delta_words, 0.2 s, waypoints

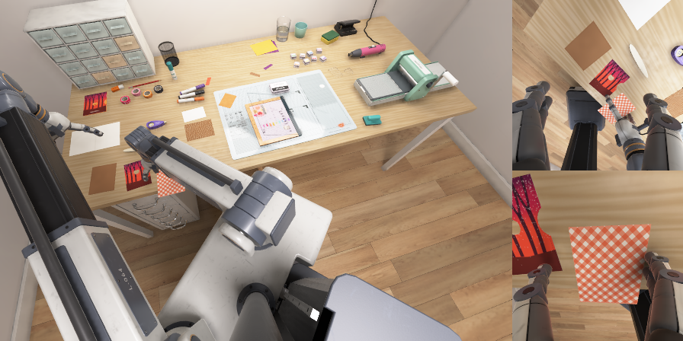R -377 779 369, -8 100 -2, 96 8 27, 126, tips 0 -75 145, 12 73 147, -12 73 147. L -568 573 362, 0 100 0, 48 0 88, 126, tips 0 75 145, 12 -74 147, -12 -74 147. Camera 799, 0 89 45, 100 0 0

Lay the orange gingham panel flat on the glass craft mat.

R left 2 up 6 near 2 tipleft 1t500500500i500497501m500497501 L right 0
